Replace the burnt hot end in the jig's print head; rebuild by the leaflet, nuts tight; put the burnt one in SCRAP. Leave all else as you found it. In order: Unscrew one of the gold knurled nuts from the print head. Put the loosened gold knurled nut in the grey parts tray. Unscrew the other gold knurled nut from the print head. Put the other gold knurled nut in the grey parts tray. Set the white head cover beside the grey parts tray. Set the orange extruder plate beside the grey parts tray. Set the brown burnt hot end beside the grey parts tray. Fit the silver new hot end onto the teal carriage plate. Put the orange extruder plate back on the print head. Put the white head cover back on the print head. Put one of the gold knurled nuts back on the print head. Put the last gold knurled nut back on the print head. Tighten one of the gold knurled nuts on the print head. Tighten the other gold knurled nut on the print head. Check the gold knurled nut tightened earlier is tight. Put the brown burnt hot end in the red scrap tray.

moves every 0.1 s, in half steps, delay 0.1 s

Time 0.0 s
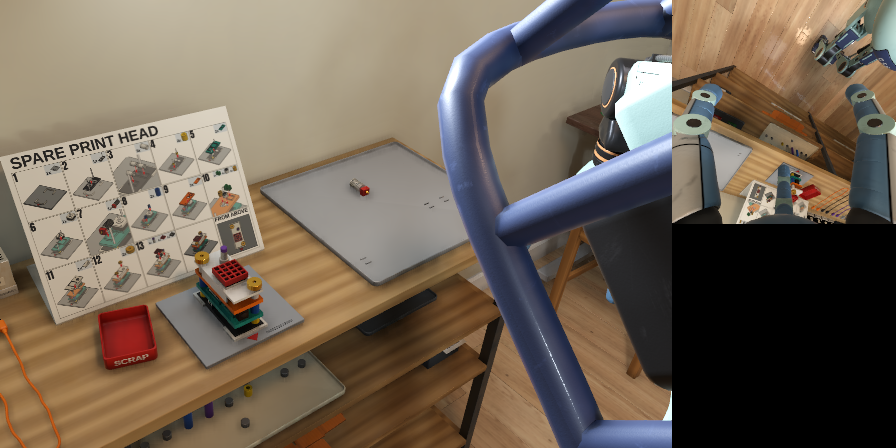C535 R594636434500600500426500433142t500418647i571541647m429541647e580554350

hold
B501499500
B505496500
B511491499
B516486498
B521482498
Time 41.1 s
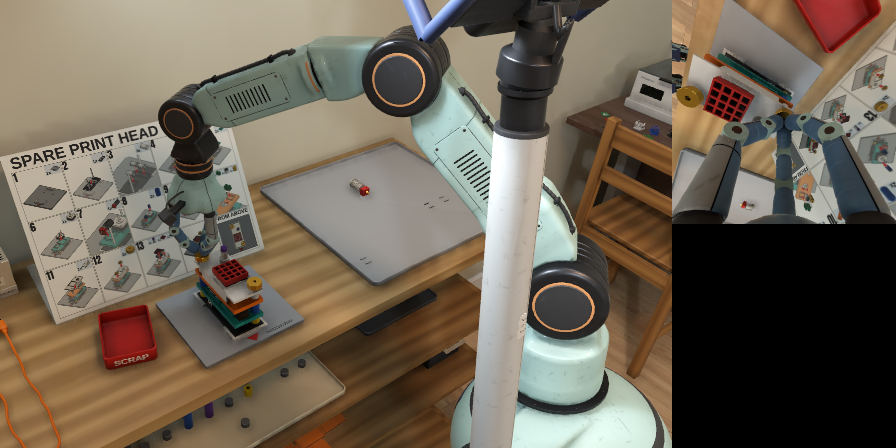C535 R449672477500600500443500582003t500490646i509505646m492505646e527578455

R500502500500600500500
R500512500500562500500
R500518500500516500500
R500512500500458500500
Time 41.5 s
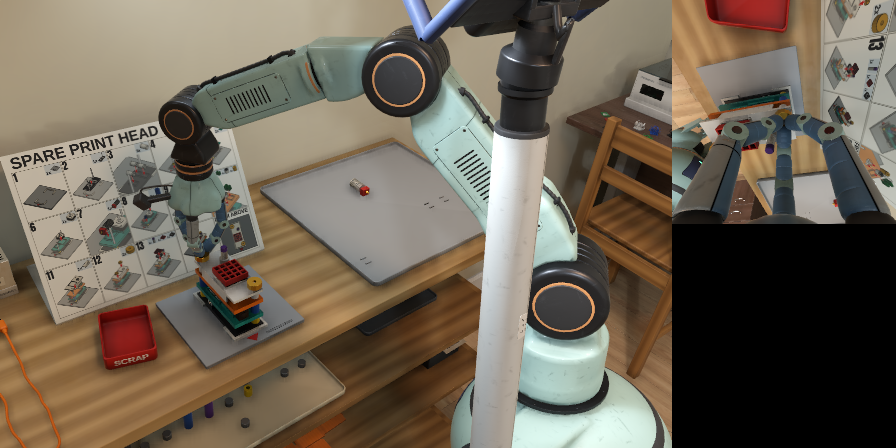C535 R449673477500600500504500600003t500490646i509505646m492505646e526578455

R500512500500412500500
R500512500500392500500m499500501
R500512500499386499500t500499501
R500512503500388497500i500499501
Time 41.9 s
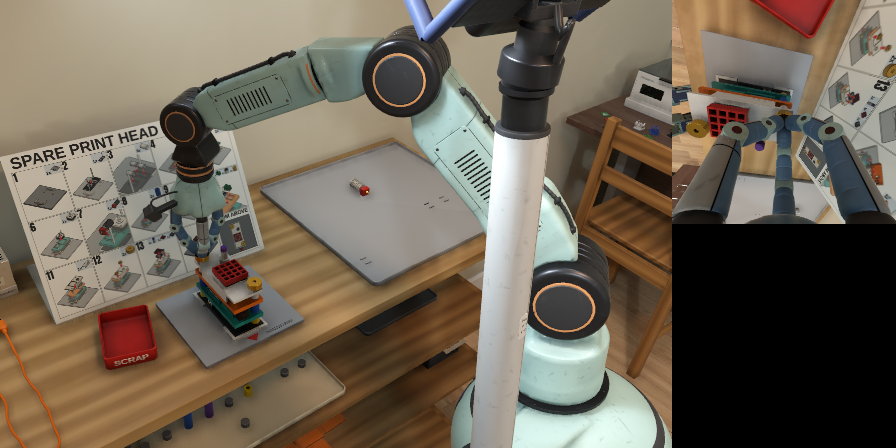C535 R449674477499600500456500590003t500491646i508505646m492505646e526578455

R500512503501388499500
R501512501500386500500
R501512501499388499500m499501501
R500514503500386500500
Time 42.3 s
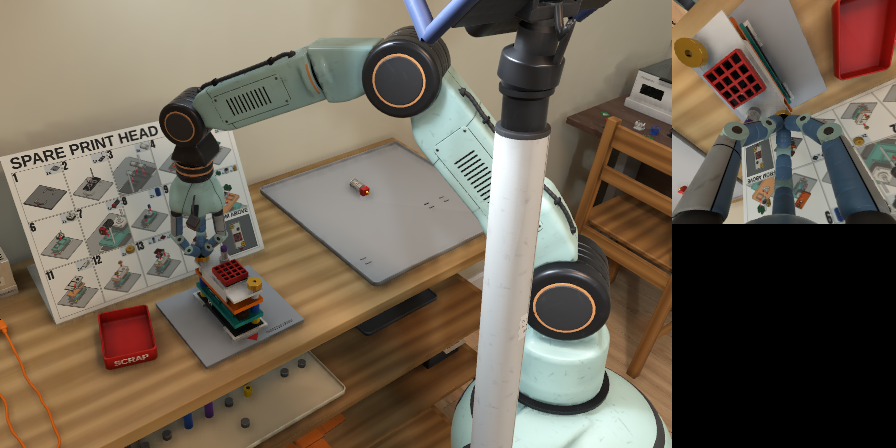C535 R449674477499600500404500528003t500491646i508505646m492504646e526578455

R499514501500386500500t500499501
R499514501501386499500i501500501
R499514501501386499500
R499514501500386500500m499502501
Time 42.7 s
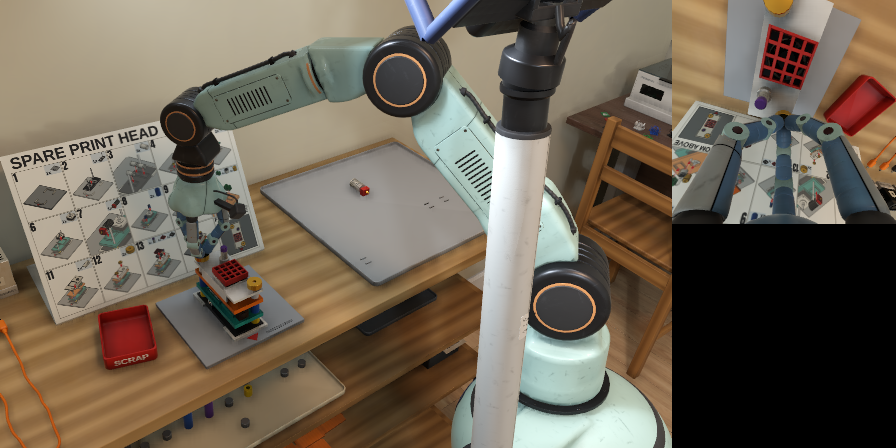C535 R449674477500600500415499448003t500491646i508505647m492504646e526578455

R497514503500388500500t500498501
R497514503501388499500
R499512501501396499500i502499501
R499502501500434500500
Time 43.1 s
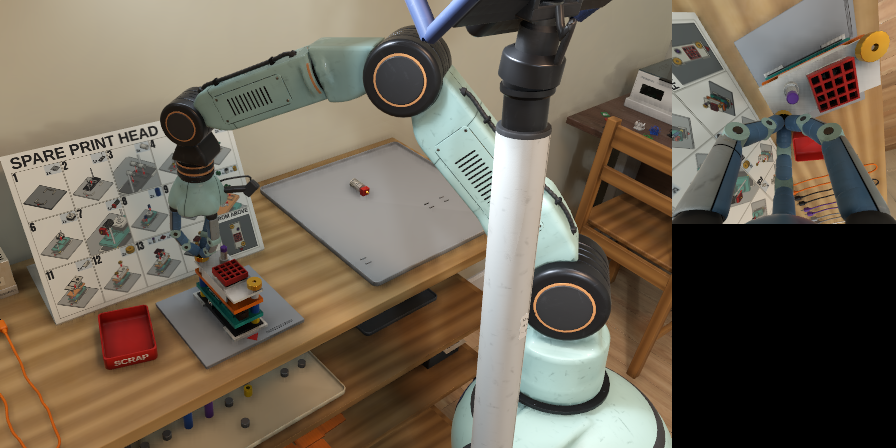C535 R449674477500600500472500404003t500491646i508505647m492505647e526578455

R499494501500482500500
R499492501500540500500
R499494501500586500500t500501500i500500499m500499500
R500498500500606500500t500501499i499501499
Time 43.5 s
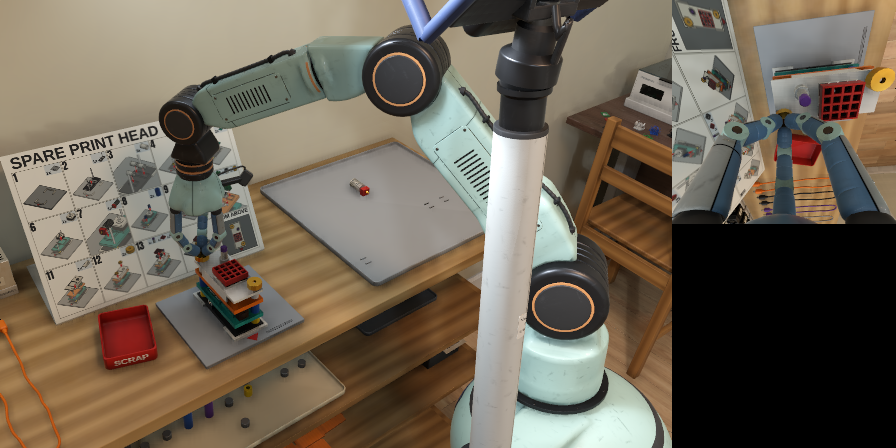C535 R449673477500600500496500400005t500489647i510504647m491506647e527578455

R500502500500610500500
R500500500500610500500
R500500500500610500500
R500500500500608500500
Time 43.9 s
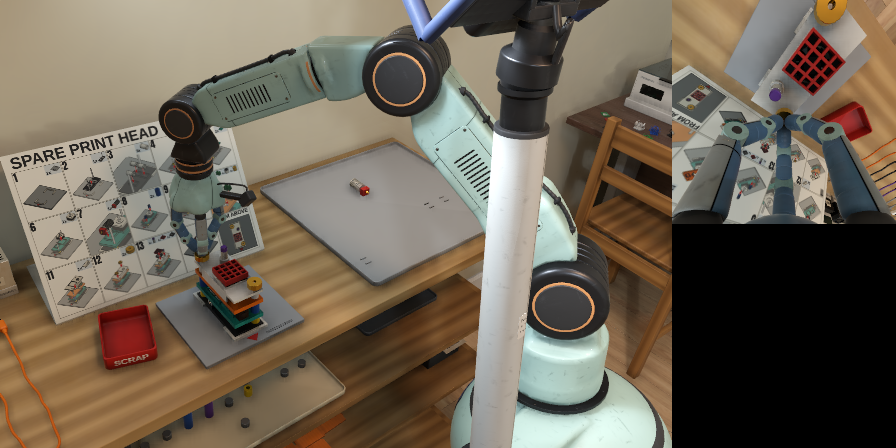C535 R449672477500600500424500435004t500490646i509505646m491505647e527578455

R500500500500610500500
R500500500500610500500
R500500500500612500500
R500500500500610500500
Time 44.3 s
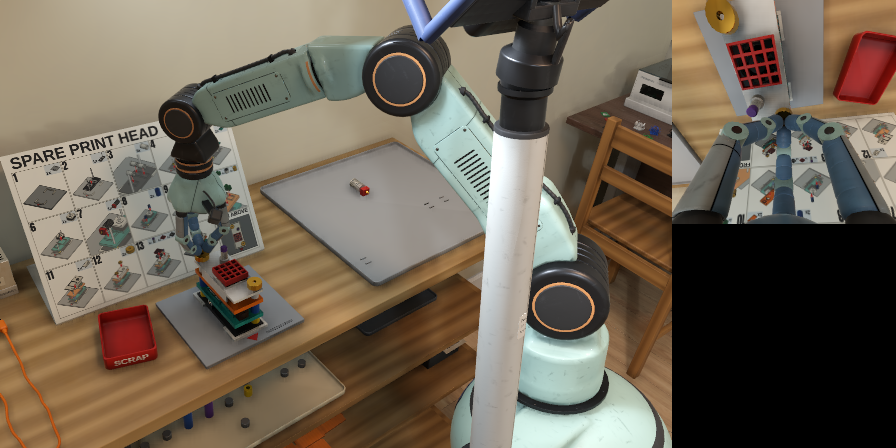C535 R449672477500600500400500501004t500490646i508505646m491505647e527578455

R500500500500608500500
R500502500500610500500
R500502500501612501500
R500500500501608501500
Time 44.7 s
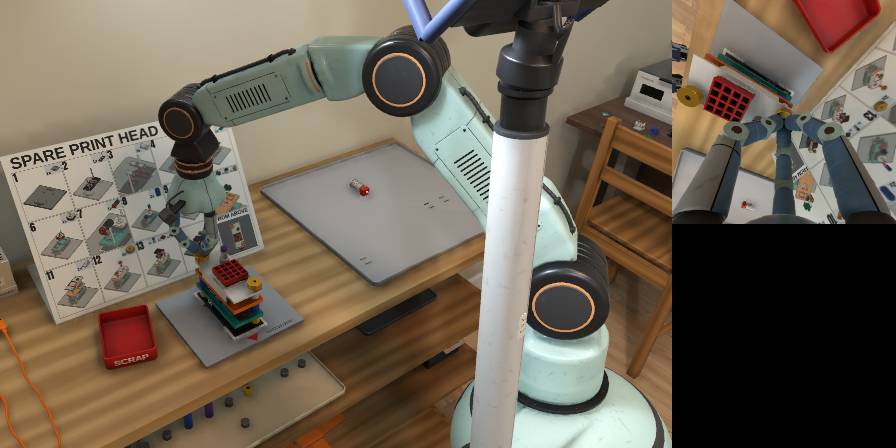C535 R449672477500600500434500575004t500490646i508505646m491505647e527578455

R500500500500602500500
R500510500500562500500
R500518500500514500500
R500514500500456500500
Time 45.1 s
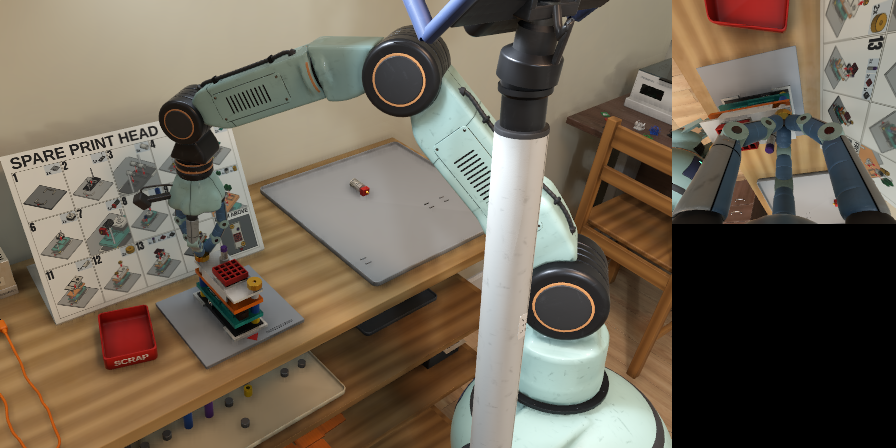C535 R449673477500600500507500600004t500490646i508505646m491505647e526578455

R499512499500412500500
R499512499500392500500
R500512500499388499500
R500512500499390499500m500502501
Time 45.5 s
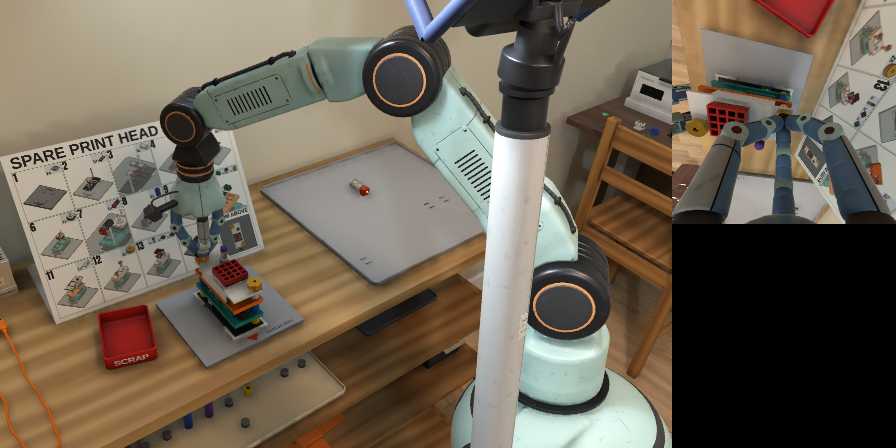C535 R449674477499600500456500590003t500491646i508505646m492504646e526578455

R500512500500388500500t500500501
R500512500500388500500i500499501m499502501
R499512499500386497500t500499501
R499512501500386497500
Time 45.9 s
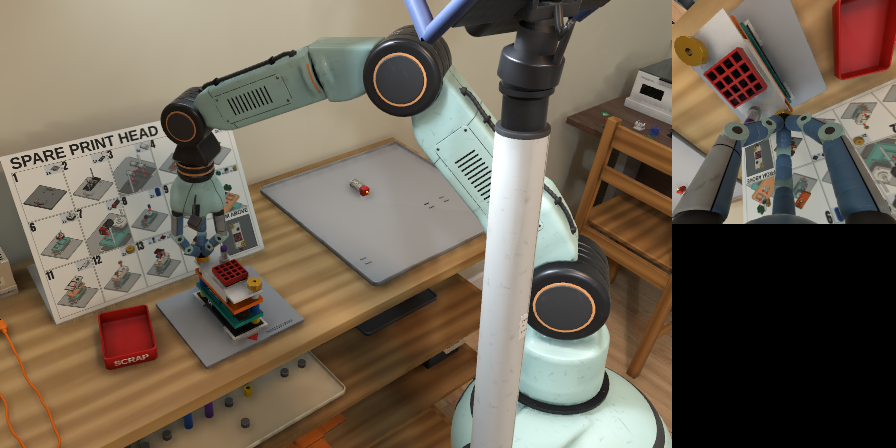C535 R449674477499600500404499528003t500491646i508506646m492504646e527578455

R499512501500386500500m499502501
R500512500500388500500i502499501
R500512500500388500500t500498501
R499512501500390497500m499503501
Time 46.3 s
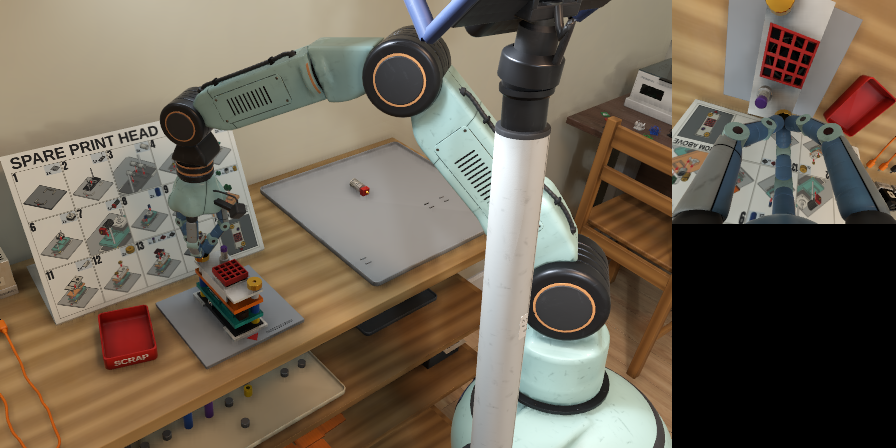C535 R449674477499600500415499447002t500491646i507505646m491504646e526578455

R500512503501388499500
R499512501500386500500i502498501
R499512501500396500500
R499512501500432500500t500497501i503498501m499503501
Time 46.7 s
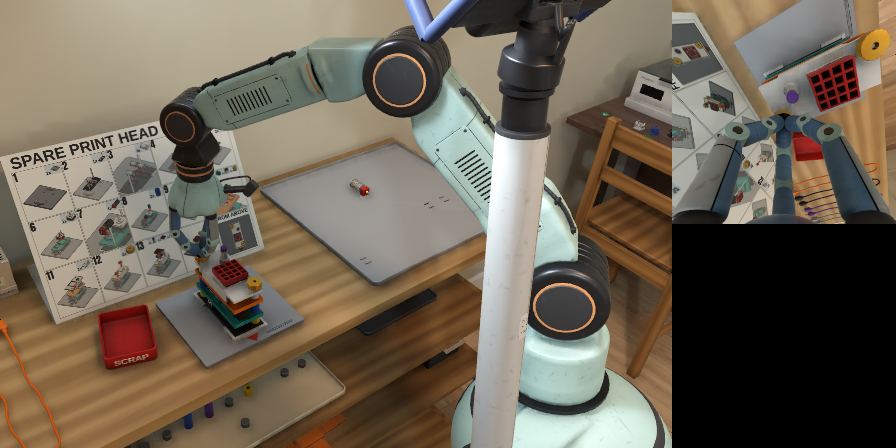C535 R449674477500600500481500402002t500491646i508505646m492504646e526578455

R499510501500474500500
R499498501
R499488501m499503501
R499486501m500501500
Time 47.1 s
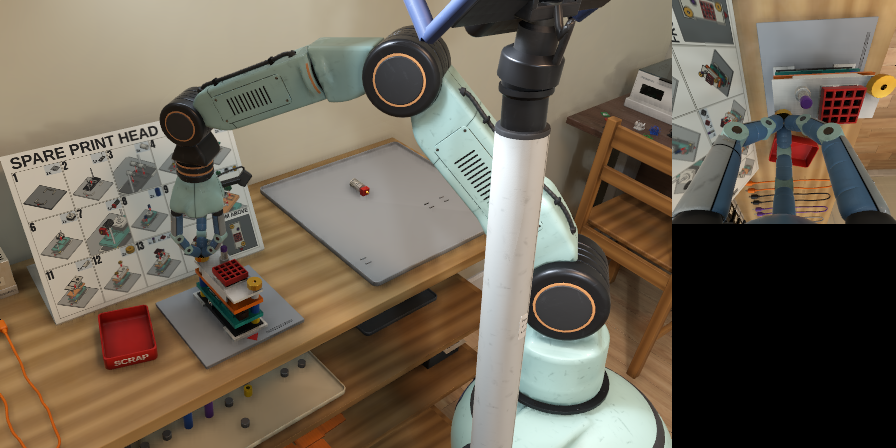C535 R449673477500600500511500401004t500489647i509504647m492506647e527578455

Rt500501500i499501500m500499500
Rm500498499
Rt500502499
R500500500500504500500t500495499i504504499m495502499
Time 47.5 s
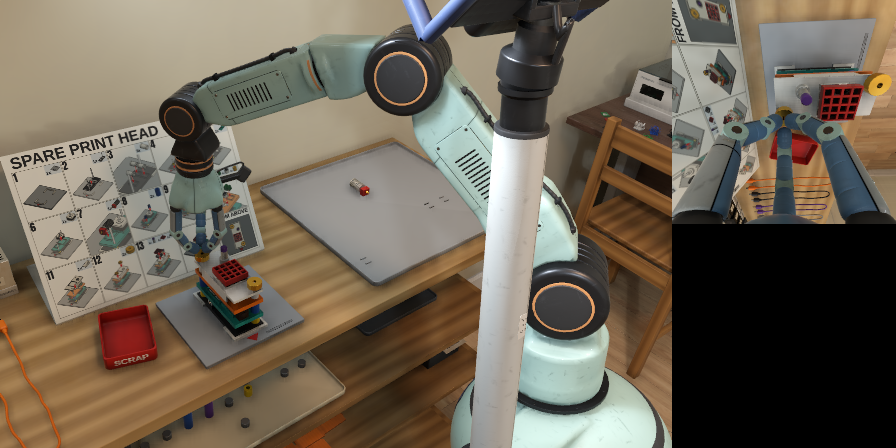C535 R449672477500600500511500401005t500489647i509504647m491506647e527578455

R500502500500526500500t500487499i512508499m488507500
R500504500500548500500t500487500
R500504500500558500500
R500500500500562500500
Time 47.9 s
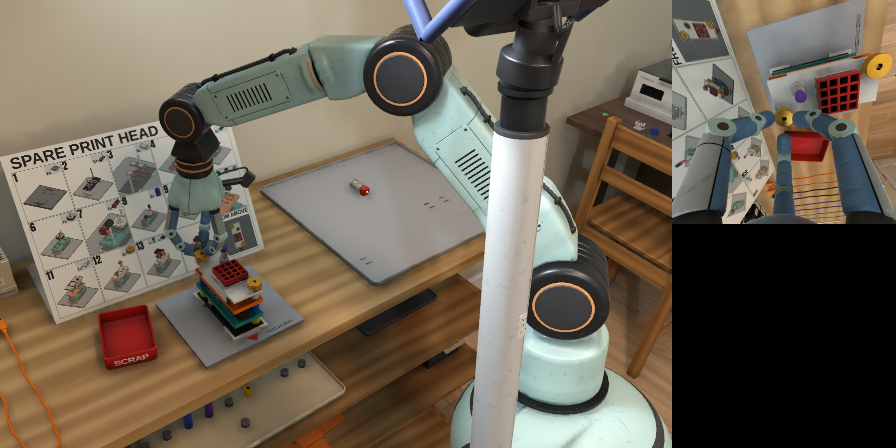C535 R449672477500600500492500400024t500479646i517510646m483510646e527578455

R500500500500562500500
R500500500500560500500
R500500500500562500500
R500502500500558500500
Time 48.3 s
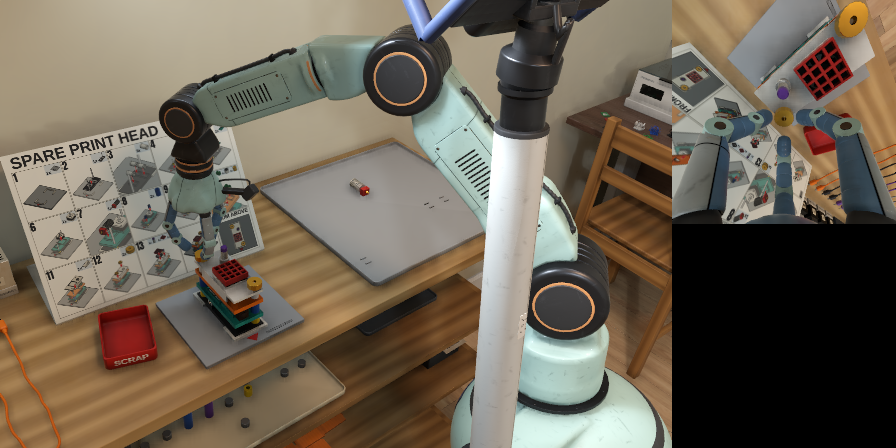C535 R449672477500600500442500418032t500476647i521512646m479512646e527578455

R500510500500534500500
R500516500
R500520500
R500518500500500500500
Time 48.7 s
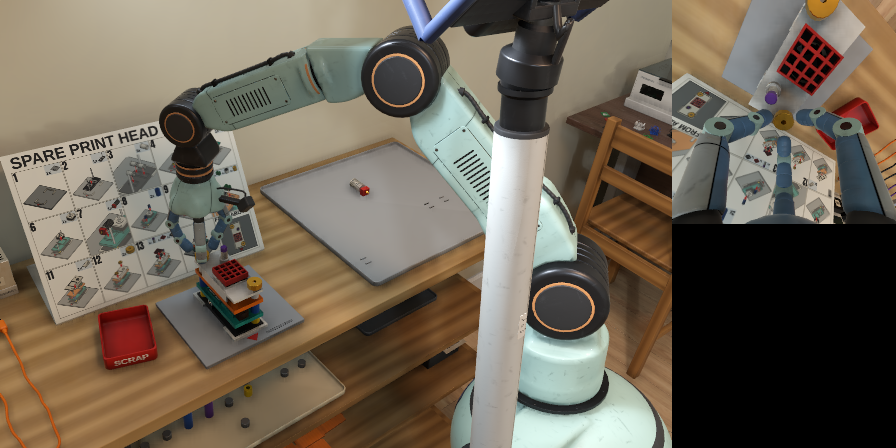C535 R449675477500600500426500432032t500476646i521512646m479512646e526578455

R500512500
hold
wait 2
Rt500505500i496498500m504498500
hold
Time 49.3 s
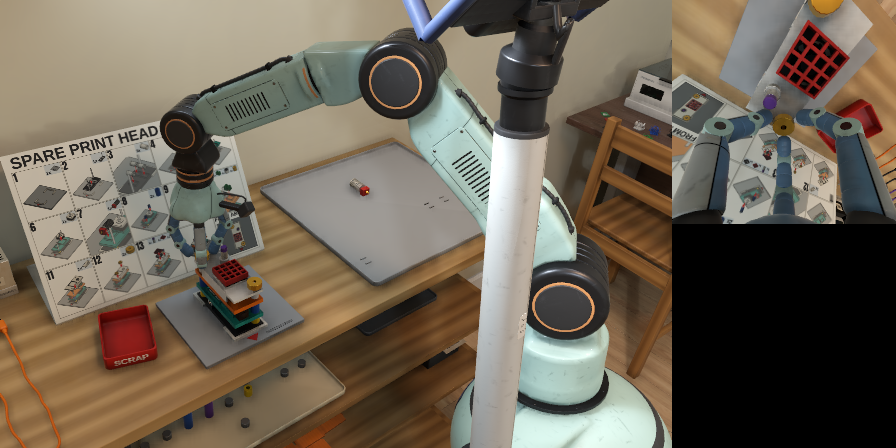C535 R449677477500600500426500432032t500476647i521512646m479512646e526579455

Rt500505500m504498500
Rt500505500i496498500m504497500
Rt500499500i496498500m504497500
R500500500t500499500i501500500m502499500
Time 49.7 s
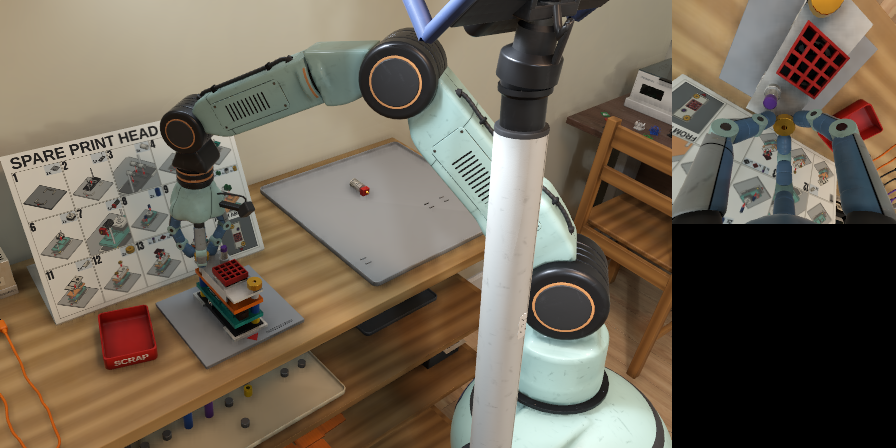C535 R449677477500600500426500432023t500481647i518511646m483510647e526579455

R500500500500482500500t500506497i495496497m506497497
R500500500500448500500t500512495i489493494m511494494
R500500500500426500500t500516493i483491491m515491491
R500500500500418500500t500514494
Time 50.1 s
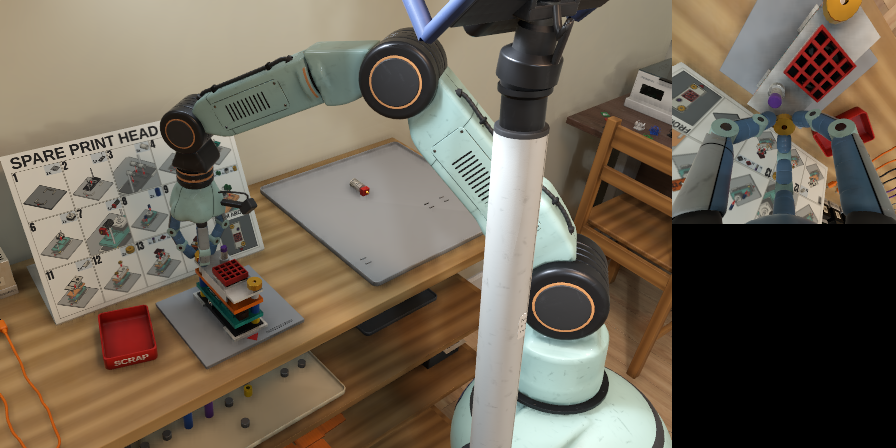C535 R449677477500600500440500420021t500482646i517510646m485509646e526579455

R500498500500436500500t500513494
R500496500500470500500i485490491m515491491
R500494500
R500492500500500500500
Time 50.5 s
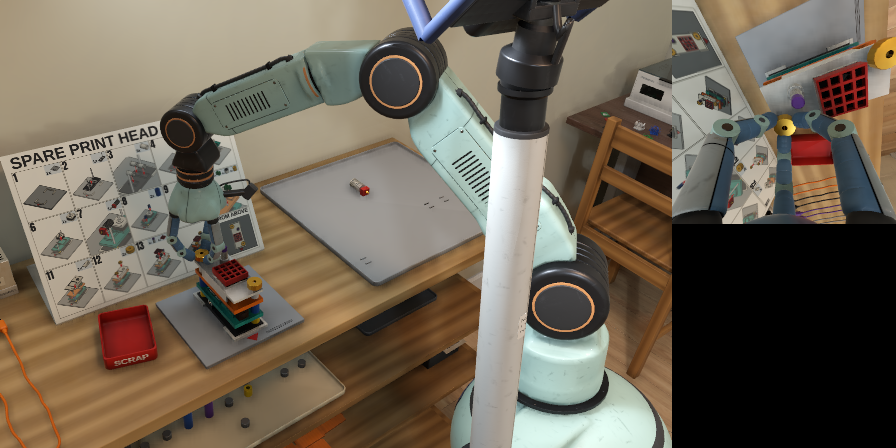C535 R449676477500600500479500402020t500483646i516510646m485509646e526579455

R500492500
hold
hold
hold
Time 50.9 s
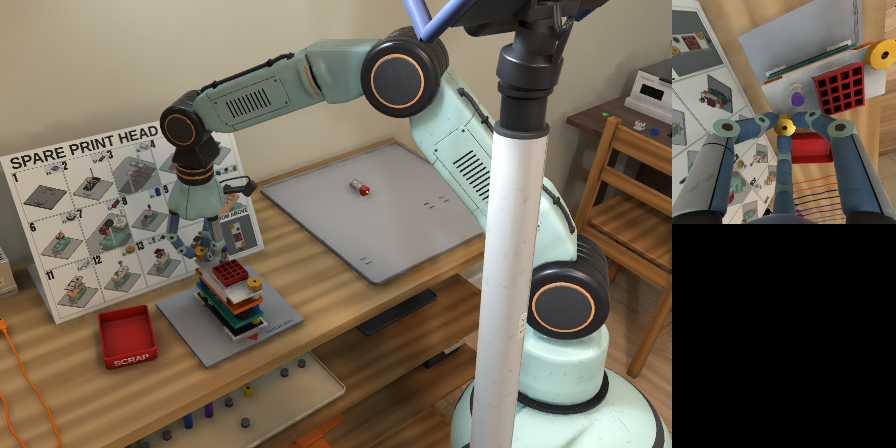C535 R449675477500600500480500402020t500483646i516510646m485509646e526579455

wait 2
R500488500
R500474500
R503454503500502500500
R510442507500508500500
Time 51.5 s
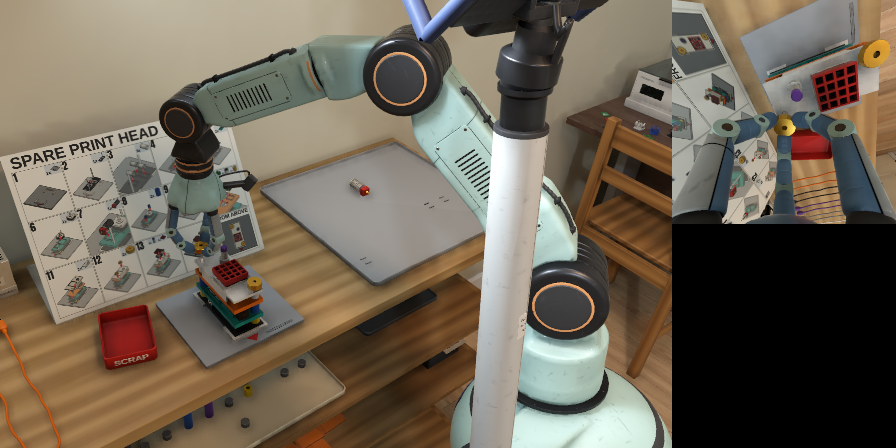C535 R449671477500600500480500402020t500483646i516510646m485509646e527578455

R525460520500524500500
R539484534500540500500
R552496547499554499500
R563500555499564499500
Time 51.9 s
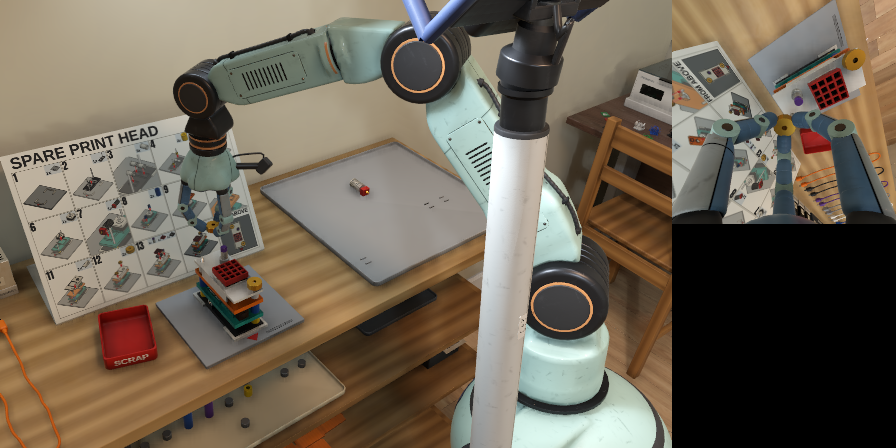C535 R454664482499600500463500407020t500483646i516510646m485509646e532573455

R572500561501570499500
R579500565501576499500
R582500568500580500500
R582500571500582500500
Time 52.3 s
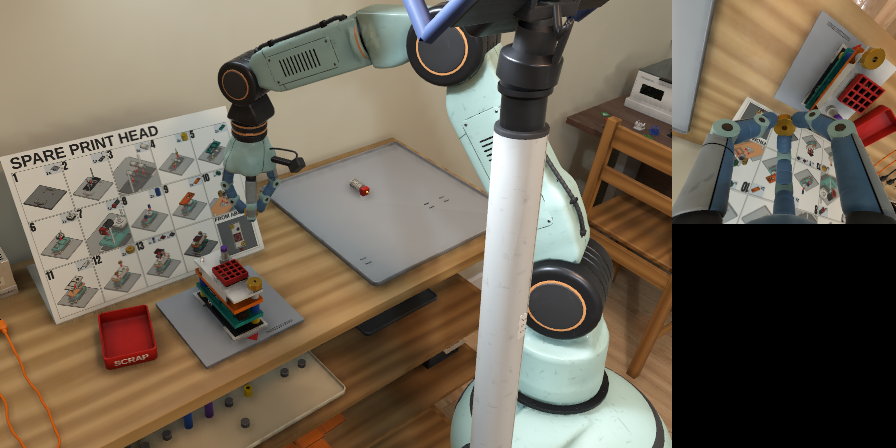C535 R471664497500600500417500445019t500483646i516510646m485509646e541568459

R582498568501582499500
R582500568500582497500
R580500570500582500500i486490492
R580500570500580500500
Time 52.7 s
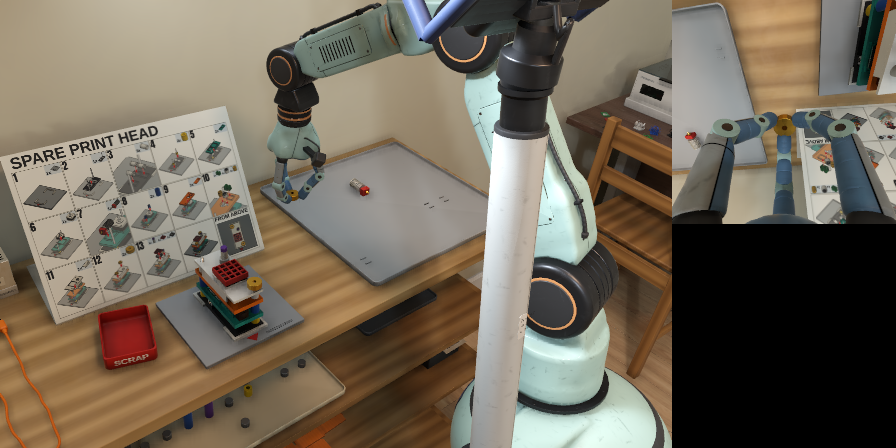C535 R489664513500600499400500504019t500483646i516510646m485509646e550565463

R583498570501580499500
R579500565500578497500
R573500563500574497500
R566504558501568499500
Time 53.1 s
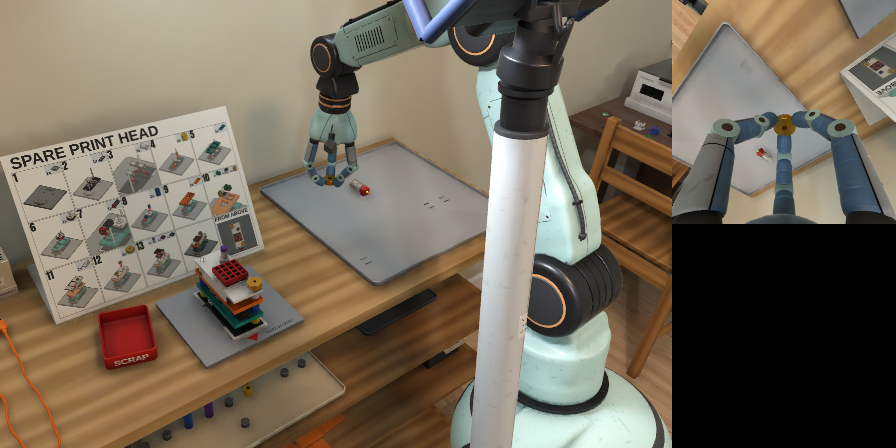C535 R506664528500600499421500561019t500483646i516509646m485509646e556564467

R555526547501554499500
R544552536501542499500
R525574523501526499500
R511586511500514500500
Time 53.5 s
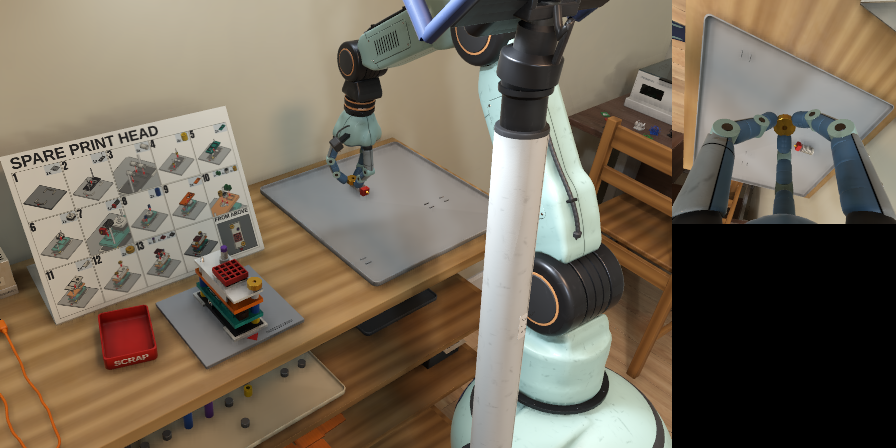C535 R517672538500600499449500586019t500483646i516509646m485509646e558567472

R503590503
R500586500
R500574500
R500562500
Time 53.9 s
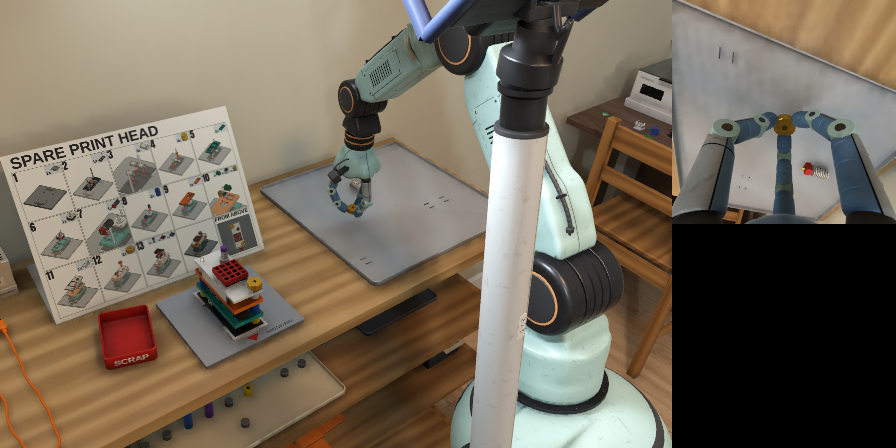C535 R518691539500600499452501588019t500483646i516509646m485509646e554573480

R500542500
R499526499
R499518499
R500514500
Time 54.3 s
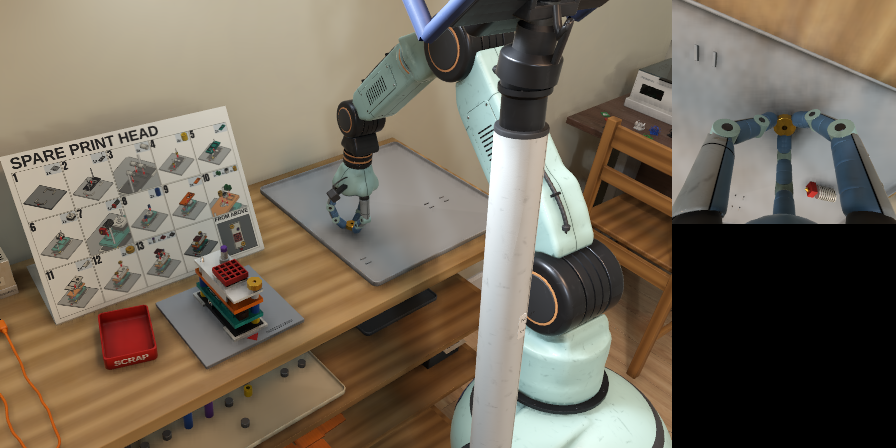C535 R518699538500600499452501588019t500483646i516509646m485509646e552578484

hold
hold
hold
Rt500509496i489492494m511493494
R500498500t500503499i496497498m504498498
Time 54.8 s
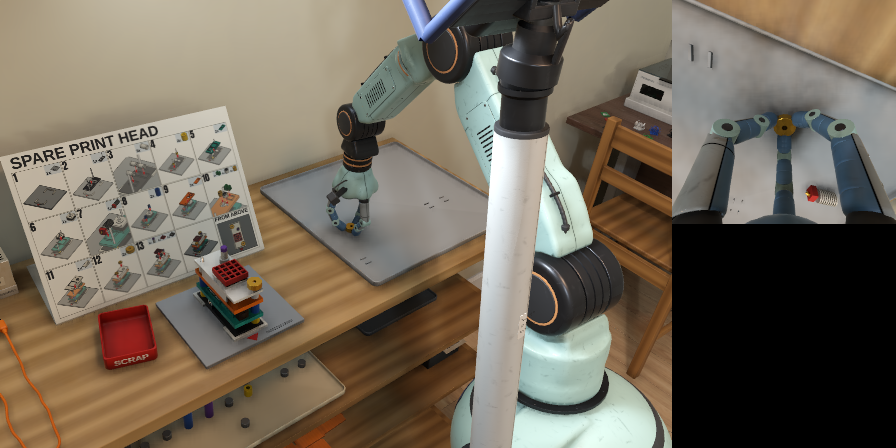C535 R518701539500600499452500588019t500483646i516509646m485509646e551578485

R500496500t500499500i501501500m499500500
R500496500t500497500i503502500m497502500
R500494500t500496500i503502500m497502500
R500490500
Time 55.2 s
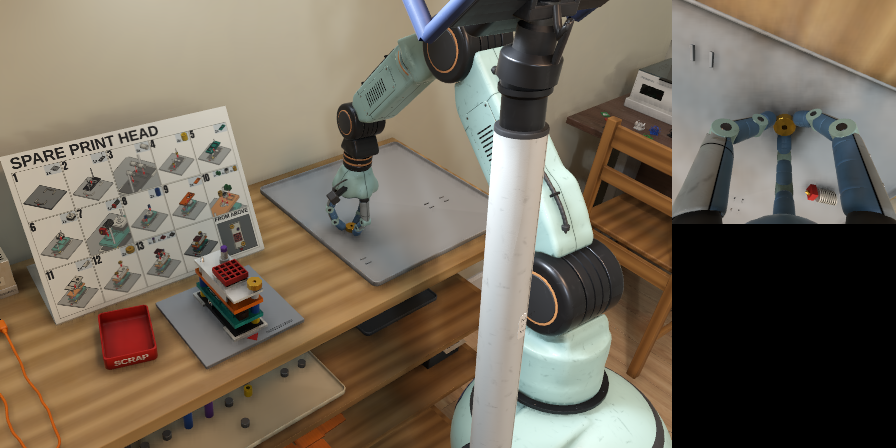C535 R518700539500600499452500588024t500480647i518511646m484510646e552578485

R500482500i501500500m498501500
R500476500t500499500m498501500
R500484500i501500500
R500494500t500499500
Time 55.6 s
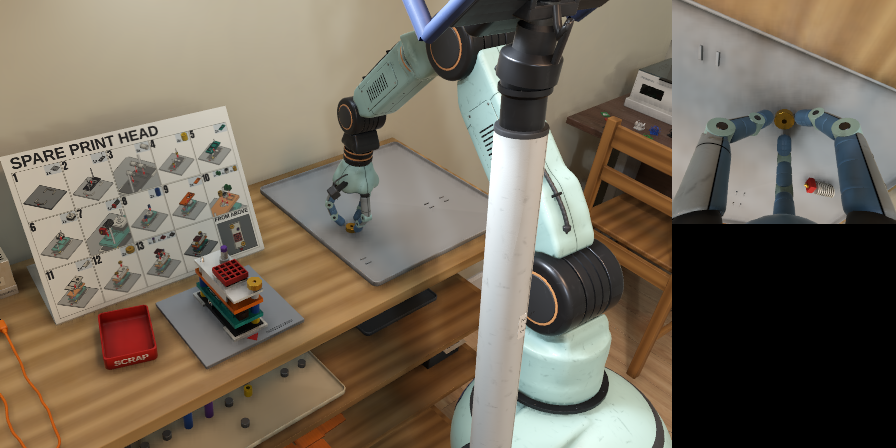C535 R518697539500600500452500588029t500477647i520511646m481511646e552576483

hold
Rt500499500
R500498500t500505500i496498501m503498501
R500490500
R500476500t500505500i496498500m504497500
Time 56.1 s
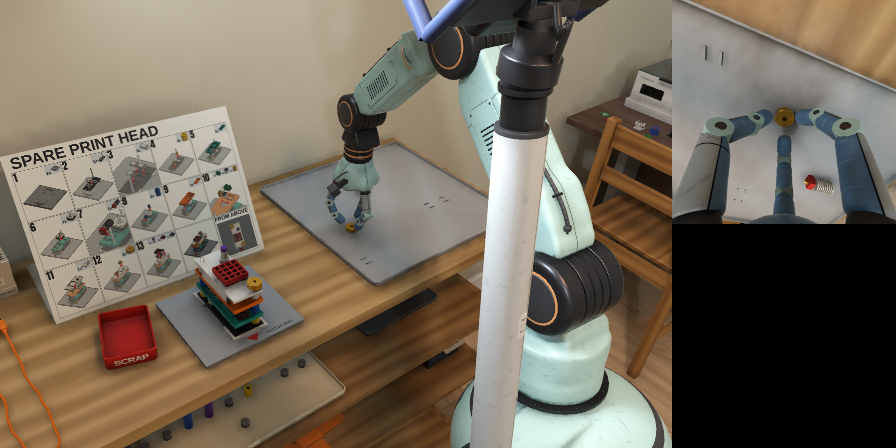C535 R518696538500600499452500588031t500476647i521512646m480512646e553576483

R500452500t500505500i495497500m505497500
R500430500t500505500i495497500m505497500
R497412494500504500500t500505500i495497500m505497500
R492406486500510500500t500505500i495497500m505497500
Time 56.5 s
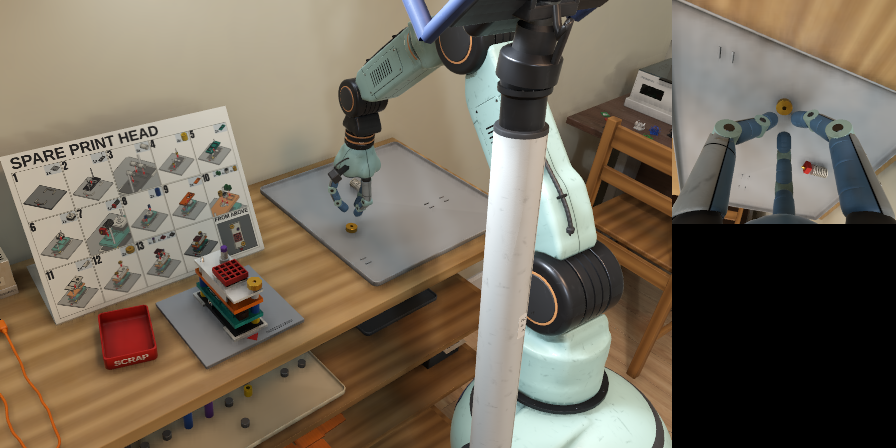C535 R518686539500600500452500588017t500484647i515508647m485508647e555572479

R482416467500524500500t500501499i498499499m502499499
R469438449500540500500t500512494i484491491m516491491
R458468432499552499500t500501500i498499499m502499499
R451490419499562499500t500513494i484491490m516491490
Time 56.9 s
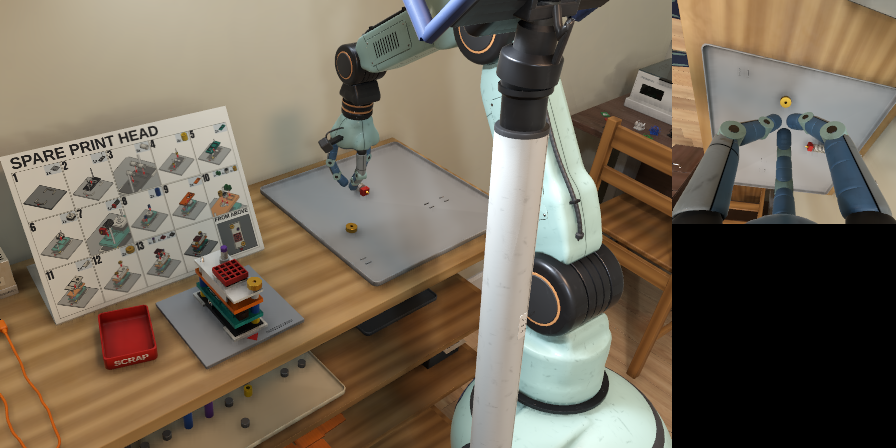C535 R514668532499600500469499595004t500490645i509505645m492505645e559564469

R447500412500568500500t500523484i472484475m528484475
R445500408500570500500t500529478i466481465m534480465
R447500409499568501500t500497502i503502502m497502502
R447502409499570501500t500507497i490495494m510494494
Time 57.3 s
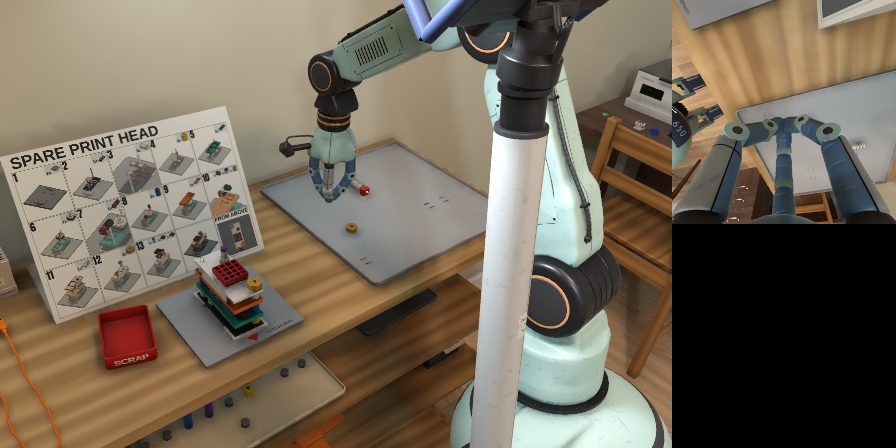C535 R503667512500600501518499598000t500494644i505503644m495503644e558561460

R447500409499570501500t500516490i479489484m521488484
R447498412499568501500t500520487i475486480m525486480
R445500411499570501500t500497501i503502502m497502502
R445502411499570501500t500497502
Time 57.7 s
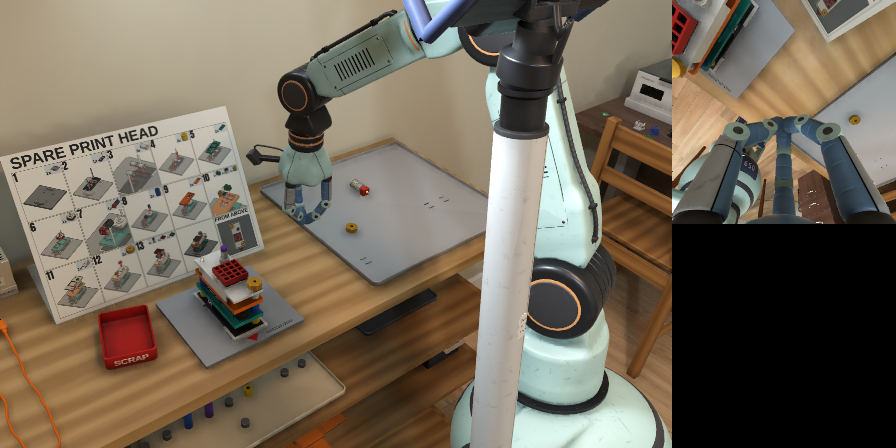C535 R493667495500600500560500580000t500493645i506503644m495503644e556559454

R448502414499566501500
R449500418499564501500i501501501
R456500428500556500500
R465502439500548500500
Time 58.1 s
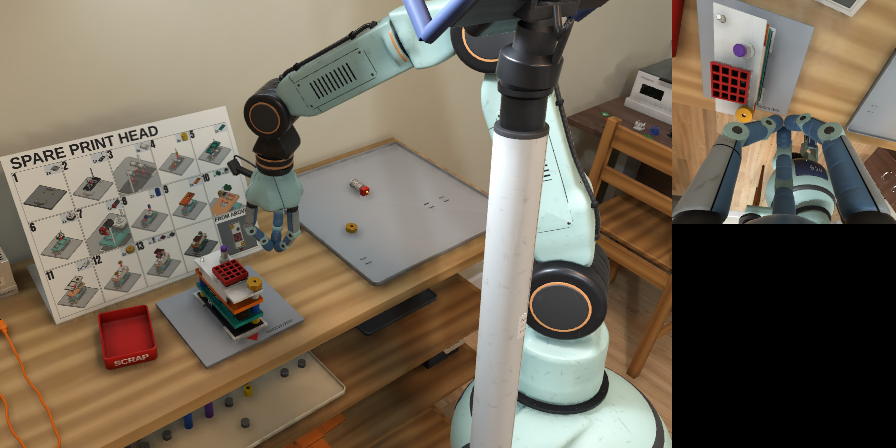C535 R480667473500600500594500535003t500490647i508505646m492505646e551560449

R473514456499536501500
R482528470499524501500
R490536484499512501500
R497536494
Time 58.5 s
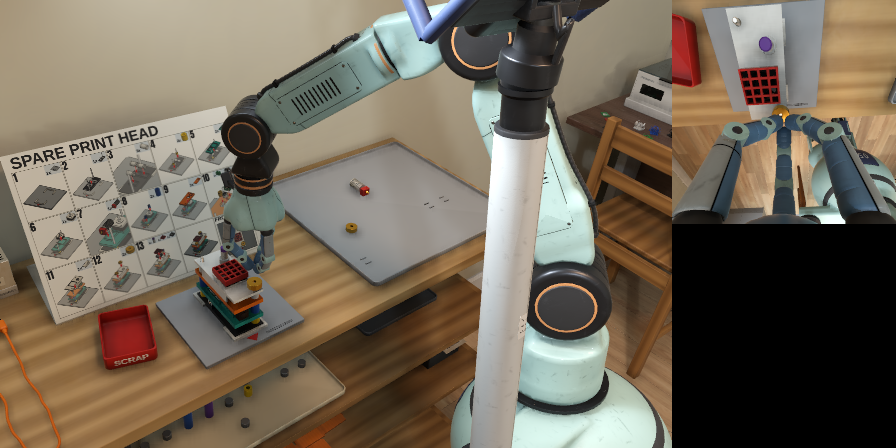C535 R474670462500600500600500507003t500490647i509505647m492505646e547562447

R500528500
R501520501
R501516501
hold
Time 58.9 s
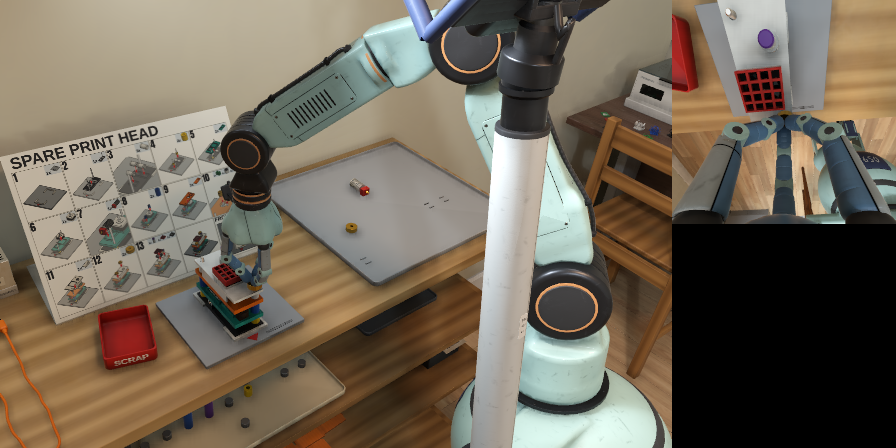C535 R473675461499600500600501506003t500491646i508505646m492505646e544563448

hold
R500516500500454497500t500499501
R500516500500408497500i500500501
R501516501499392499500m500500501
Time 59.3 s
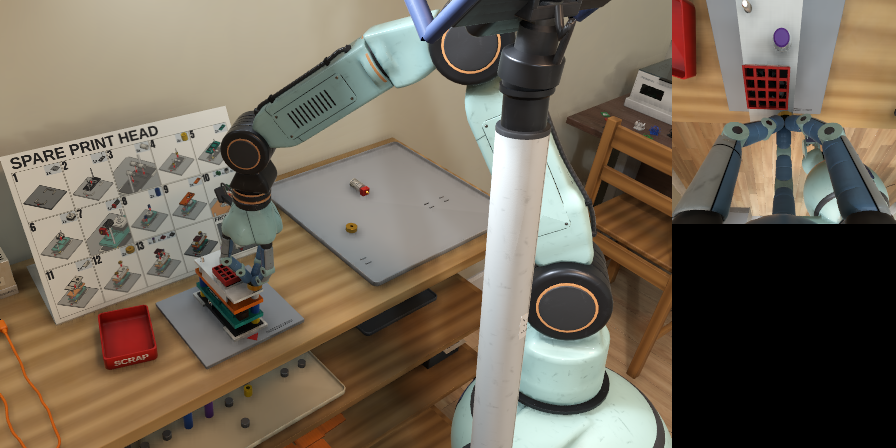C535 R473675461499600500598501519003t500491646i508505646m491505646e544563448

R501516501499388499500t500498501i501499501
R501516501501388499500m500501501
R501516501501386499500i502499501
R500518503500388497500m501502501
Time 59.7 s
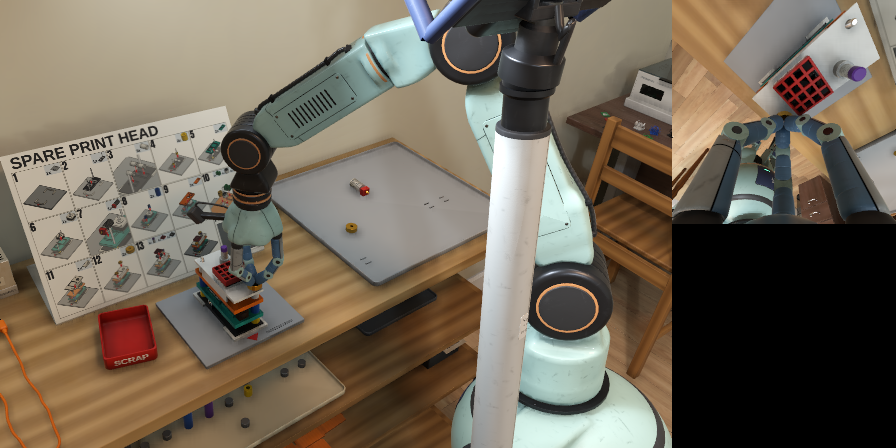C535 R474675461499600500544500590002t500490646i507505646m491504646e544563448

R500518503500390497500i503500501
R500518503500388500500m501503501
R500518503500386500500t500499501
R497518503501390499500m501504501
